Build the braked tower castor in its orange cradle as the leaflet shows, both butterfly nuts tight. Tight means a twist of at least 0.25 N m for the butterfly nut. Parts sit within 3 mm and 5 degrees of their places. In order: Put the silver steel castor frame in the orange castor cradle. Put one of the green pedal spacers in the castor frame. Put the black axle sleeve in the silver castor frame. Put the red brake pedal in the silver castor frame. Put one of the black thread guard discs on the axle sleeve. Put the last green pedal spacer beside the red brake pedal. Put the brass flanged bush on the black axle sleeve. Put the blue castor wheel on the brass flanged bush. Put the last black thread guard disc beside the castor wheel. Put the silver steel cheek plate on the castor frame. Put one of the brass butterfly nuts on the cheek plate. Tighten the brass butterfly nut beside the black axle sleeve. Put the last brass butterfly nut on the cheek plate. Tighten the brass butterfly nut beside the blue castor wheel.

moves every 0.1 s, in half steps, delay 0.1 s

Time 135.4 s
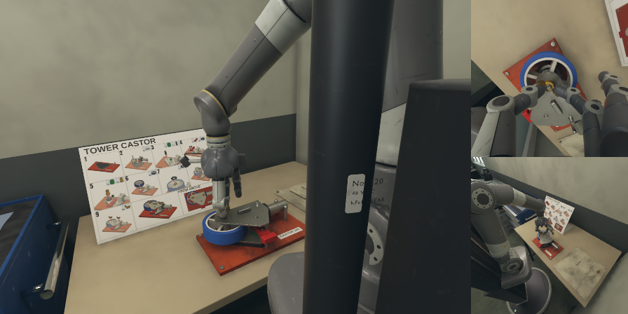C518 R492578399500600500511500599014t500480675i530595677m500518676r470594676e554458342

R500502500500504500500t500507497m500490497
R500500500500482500500t500502499m500497499
R500496500500462500500t500499500m500501500
R502474501500472500500t500497500m500503500
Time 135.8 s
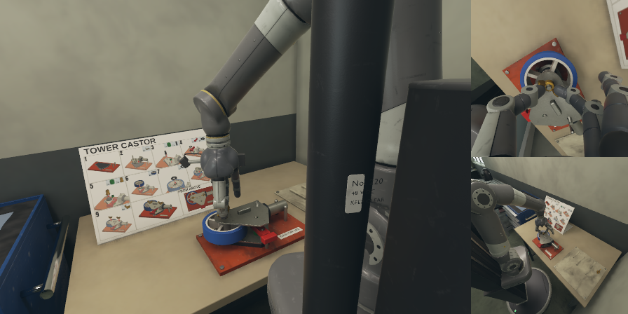C518 R492578399500600500498500600014t500481674i530595677m500518676r470594676e554458341

R508450507500490500500t500496500m500504500
R536456526500496500500t500493500i500504498m500506500r500504498
R566476550500494500500t500484501i500516491m500515501r500515492
R586496568500494500500t500481501i500518489m500517502r500517491
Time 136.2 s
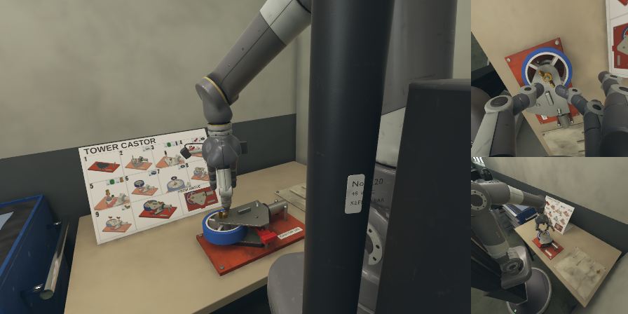C518 R497570403500600501487499599023t500476675i530597676m500523676r470596675e557457336

R596508574500492500500i500518489m500514502r500516490
R600514576501492498500i500515489m500508501r500515490
R598514575501492498500i500512491m500504500r500513491
R598512575501490498500r500510493
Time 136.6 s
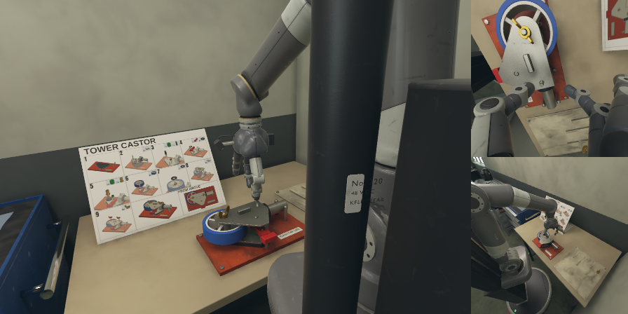C518 R518572419499600501481499598055t500459675i530618662m500538678r470617663e558458341

R600512576501490498500i500504496r500505496
R599512577503492499500
R599512577503492499500i500501499
R598512575503490499500
